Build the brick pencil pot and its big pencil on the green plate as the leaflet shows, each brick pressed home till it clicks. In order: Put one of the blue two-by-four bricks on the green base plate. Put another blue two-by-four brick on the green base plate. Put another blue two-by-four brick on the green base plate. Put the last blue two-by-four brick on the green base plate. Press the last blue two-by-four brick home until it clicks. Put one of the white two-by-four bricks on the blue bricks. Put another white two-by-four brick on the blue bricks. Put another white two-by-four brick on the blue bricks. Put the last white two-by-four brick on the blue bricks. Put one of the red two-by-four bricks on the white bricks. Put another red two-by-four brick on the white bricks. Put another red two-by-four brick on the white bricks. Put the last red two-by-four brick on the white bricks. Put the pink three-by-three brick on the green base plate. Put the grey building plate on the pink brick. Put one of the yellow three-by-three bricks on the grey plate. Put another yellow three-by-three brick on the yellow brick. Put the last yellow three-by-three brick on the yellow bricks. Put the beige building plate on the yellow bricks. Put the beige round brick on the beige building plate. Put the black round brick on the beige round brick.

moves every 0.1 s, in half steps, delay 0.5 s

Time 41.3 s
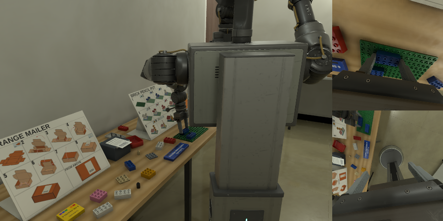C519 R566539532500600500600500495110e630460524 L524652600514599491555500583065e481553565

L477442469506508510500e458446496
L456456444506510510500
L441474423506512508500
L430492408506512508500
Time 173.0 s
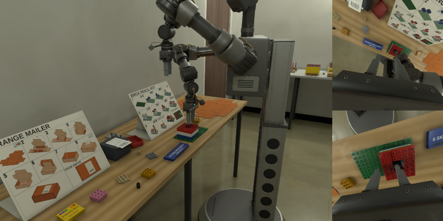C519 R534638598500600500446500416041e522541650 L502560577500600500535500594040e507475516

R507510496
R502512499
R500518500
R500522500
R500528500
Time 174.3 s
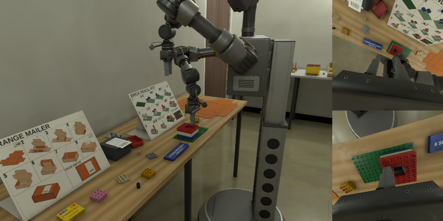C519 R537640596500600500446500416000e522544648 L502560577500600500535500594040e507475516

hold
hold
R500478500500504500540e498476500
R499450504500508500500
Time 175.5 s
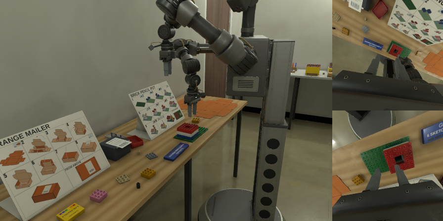C519 R536620605499600500433500426040e523528656 L502560577500600500535500594040e507475516

R492414581500526500500
R492414581500526498500
R494414579500524498500
R494414581500524500500
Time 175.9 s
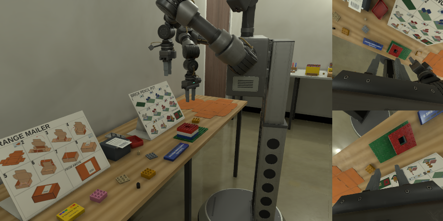C519 R535602621500600500422500438040e531508674 L502560577500600500535500594040e507475516

R494414583502524500500e592434560
R494416581500524498500e596430545
R493418577500522498500e590442537
R494426575500522500500e584450527
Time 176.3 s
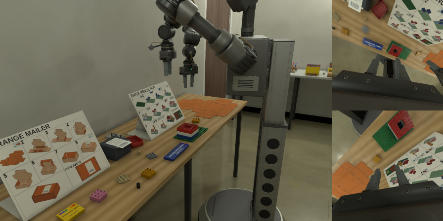C519 R534587635500600499413500451040e546495692 L502560577500600500535500594040e507475516

R495442563502518500500e564462516
R495462546502514500500e541478510
R496482526
R498494510
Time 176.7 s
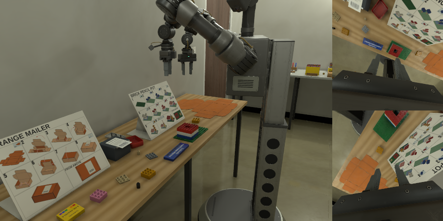C519 R532569652500600499406500466040e565483703 L502560577500600500535500594040e507475516

hold
hold
hold
hold
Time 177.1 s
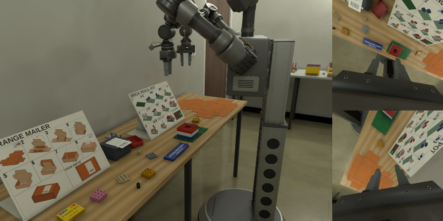C519 R531561662500600500403500475040e574478706 L502560577500600500535500594040e507475516

B500500499
B500500493
B500500480
R502500500 B500500464
B500500451
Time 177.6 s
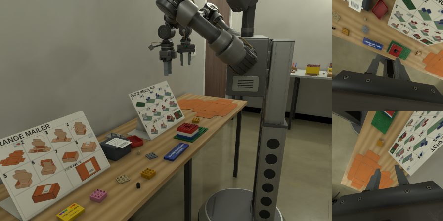C519 R531560662500600500403500475040e574478706 L502560577500600500535500594040e507475516

R505502505 L502498507 B500500441
B500500433
R503500503500502500500 B500500428
B500500427
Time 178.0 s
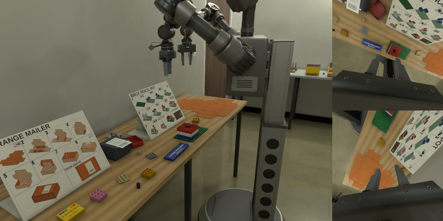C519 R536560666500600500402500481040e582478708 L502560583500600500540500592040e504475522

B500500428
B500500432
B500500439
B499500452
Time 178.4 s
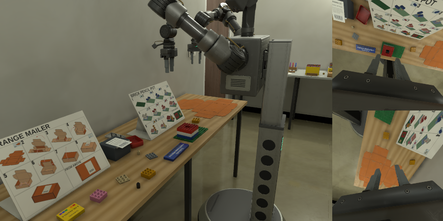C519 R556561680500600500400500501040e608478712 L505560606500600500557500582040e496475545

R497498497 B499500463
B500500477
R495498497500498500500 L497500495
hold
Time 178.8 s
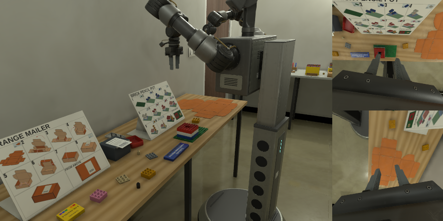C519 R581561691500600500403500523040e636478711 L515560630500600500574500568040e492475570

R496502499
hold
hold
hold
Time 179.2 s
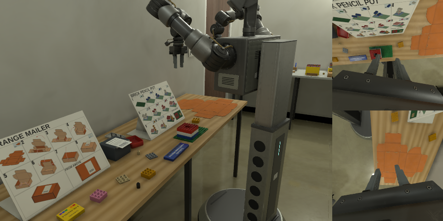C519 R587560693500600500404500528040e647478709 L518560635500600500577500563040e492475580

hold
hold
L497500497500500500516
L481504485
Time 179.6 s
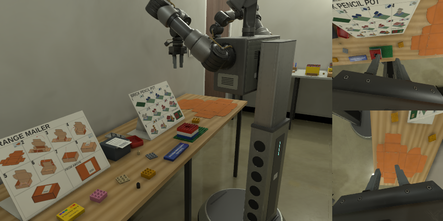C519 R587561693500600500404500528040e646478709 L518560635500600500577500563040e492475579

L462510472500498500500
L439520456500496500500
L423528444500494500500
L413534437500494500500
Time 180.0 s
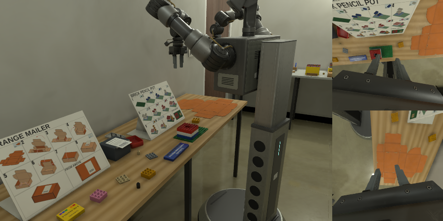C519 R587561693500600500404500528040e646478709 L518560634500600500577500563045e492475579

L411538434500494500500e456530427
L416538433500494500500e463530427
L418536434500494502500e465532425
L416538431500494502500e467538426
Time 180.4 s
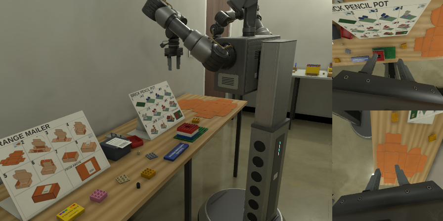C519 R587561693500600500404500528040e646478709 L507564627500600500576500565056e485479570

L415540429500494502500e471538427
L417540428500494500500e475542428
L420540426500494500500e481540429
L424542425500494500500
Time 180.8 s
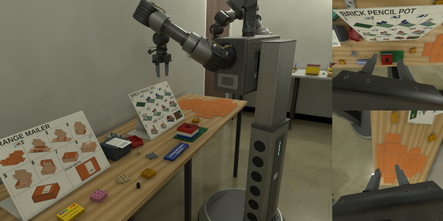C519 R587561693500600500404500528040e646478709 L490571614501600500573499568056e476486555

L426542424500494502500
L429542422500494502500
L430542418500492502500
L435542415500492500500e500538434
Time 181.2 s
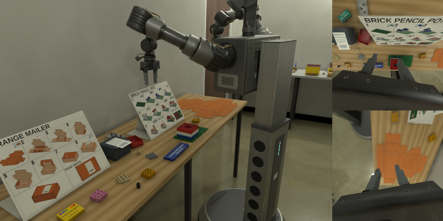C519 R586561693500600500404500528040e646478709 L472580599501600500570499571056e471494540

L439544414500494500500
L442544411500494502500
L447544408500494502500
L450544405500494502500
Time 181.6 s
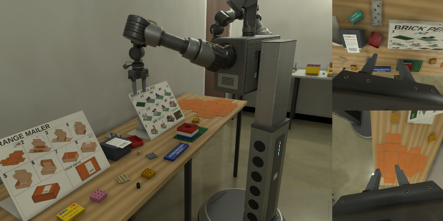C519 R587561693500600500404500528040e646478709 L456589581501600500566500575056e469503525

L454544404500494500500
L458546403500494502500
L465546402500494502500
L469544401498494501500e520558447
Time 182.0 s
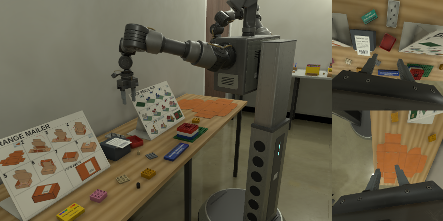C519 R587561693500600500404500528040e646478709 L446597565500600500563499577056e470512512

L472544398498494500500e521560450
L475544395500494500500
L479544396500494502500
L483544397500494502500
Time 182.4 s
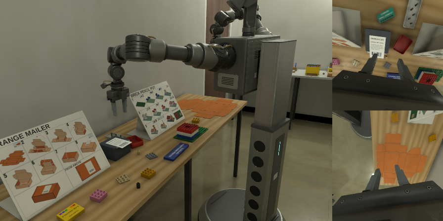C519 R587561693500600500404500528040e646478709 L437607545500600501560499580056e473522500

L487544396500494500500
L491544395500494500500
L493542395500494502500
L496544392498492501500
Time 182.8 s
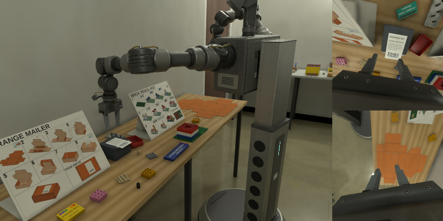C519 R586561692500600500404500528040e646478709 L431617522500600500556500583056e478532490

L496544392
L498544392500494500500
L500542393500494502500
L502542395500494502500
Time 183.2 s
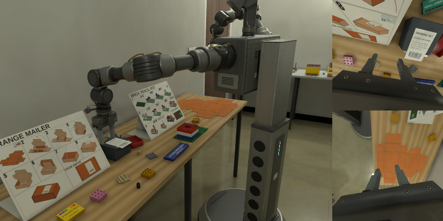C519 R587561693500600500404500528040e646478709 L430625503501600501553499585056e483537483

L504542396500494502500
L503542398498494500500e482514524
Re500504498 L503540406498494500500e484528523
L502534426500496502500e490534516
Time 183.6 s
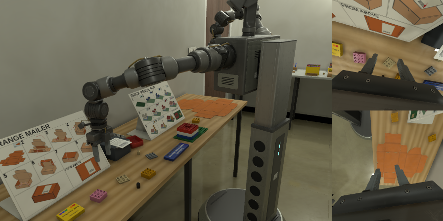C519 R587561693500600500404500528040e646478709 L429634481501600501549499587056e485540481

L503530441500496502500
L508528452
hold
hold
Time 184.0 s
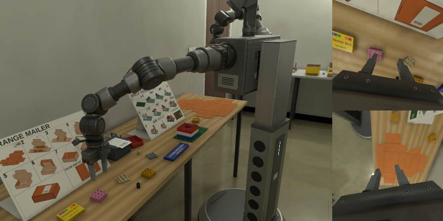C519 R587561692500600500404500528040e646479708 L429642461501600500546500589056e482542485

hold
hold
hold
L499518496
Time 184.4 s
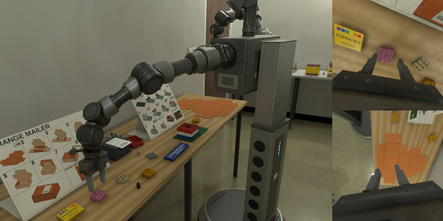C519 R587561692500600500404500528040e646478709 L430646454500600500544500590056e481547486

L500538494
L501548496
L500542498
L502526499
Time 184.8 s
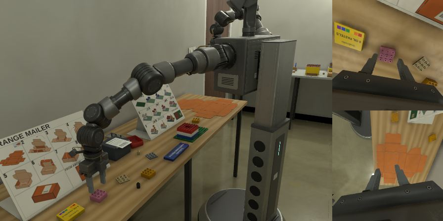C519 R587561693500600500404500528040e646478709 L430646454500600500544500590056e481547486

hold
hold
hold
hold
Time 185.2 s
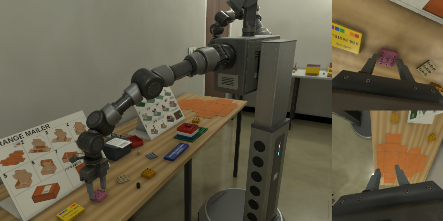C519 R586561692500600500404500528040e646478709 L430654453500600500544500590056e481554489

L500500500500500500460
L500500500500500500460
L500498500500500500460
L500498500500500500490
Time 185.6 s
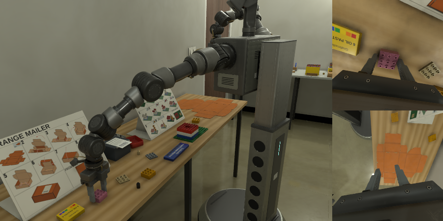C519 R587561693500600500404500528040e646478709 L430655453500600500544500590056e481555489

L500486500500500500490
L500464500500500500490
L503442513
L515428539
L530432569
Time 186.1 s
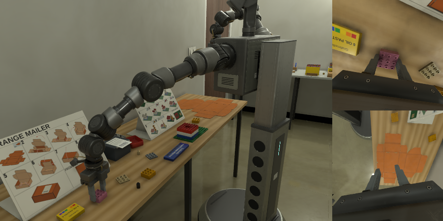C519 R587561693500600500404500528040e646478709 L430655453500600500544500590046e481555489

Re502500500 L541444593e550444440
L542458603500504498500
L541466607
L540474611
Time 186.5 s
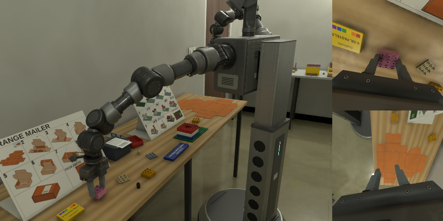C519 R586561692500600500404500528040e646478709 L431645456499600500544501590046e483544484

L542480612500502498500
L544482610
L549484609
L549486609502502500500
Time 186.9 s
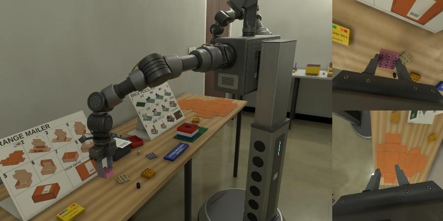C519 R587561692500600500404500528040e646478709 L438637472500600499545501589046e492535473

L549488607e487512509
L554490606
L556492607500502498500
L558494605
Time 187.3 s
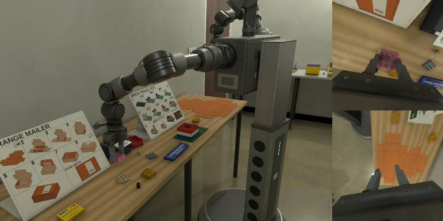C519 R587561693500600500404500528040e646478709 L448632497500600499546501589046e494533472

L558494603
L561494602
L565494601500502500500
L568496598
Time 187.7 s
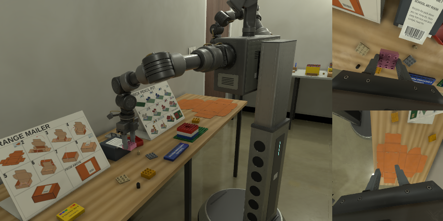C519 R587561692500600500404500528040e646478709 L457630516499600500547500588046e491535475

L569498596500502498500e443516580
L571500594500502498500
L573500595e441508613
L578502592500502500500e442500632
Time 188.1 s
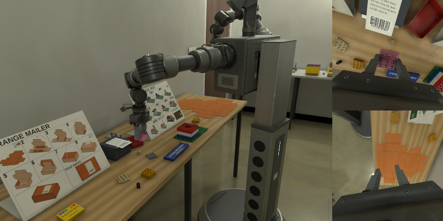C519 R587561693500600500404500528040e646478709 L469629537500600500548500588046e482538485

L580502590e446486649
L581502587500502498500e460474667
L584504585e473472679
L584506583500502500500e491478692
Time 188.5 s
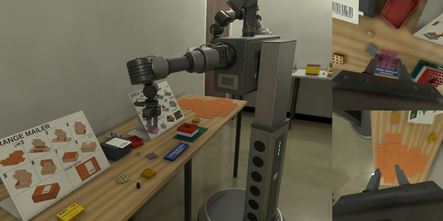C519 R587561692500600500404500528040e646478709 L485629559500600500550500587046e470542504

L586506584e509490694
L587510582e530502685
L588512578500502498500
L590512578
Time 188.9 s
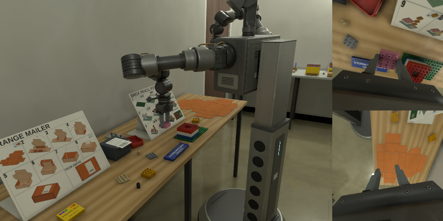C519 R587561693500600500404500528040e646478709 L501629576500600500551500586046e462538537

L592516577
L591524574500502500500
L589530572e584528618
L580540566
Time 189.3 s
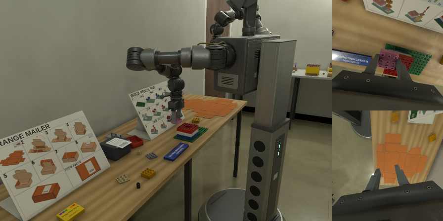C519 R587561693500600500404500528040e646478709 L519631593500600500552500585046e467537575

L565556553
L543562536502502500500
L519560515
L503542503
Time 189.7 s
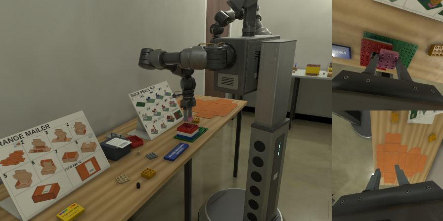C519 R587561693500600500404500528040e646478709 L535635606500600500553500585046e482543602

L499522498
L500506500
hold
hold
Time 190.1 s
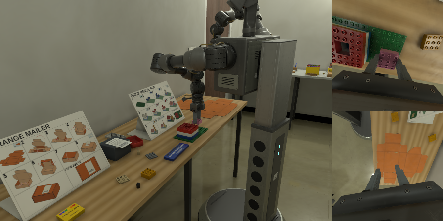C519 R587561693500600500404500528040e646478709 L547646616500600500554500584046e492554611

hold
hold
L500506498
L500512498
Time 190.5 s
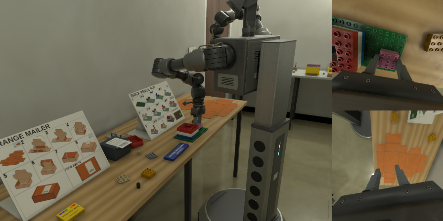C519 R587561693500600500404500528040e646478709 L547650616500600500554500584046e492556610

L500514498
L500510500
L500508500
L500508500
L500516500
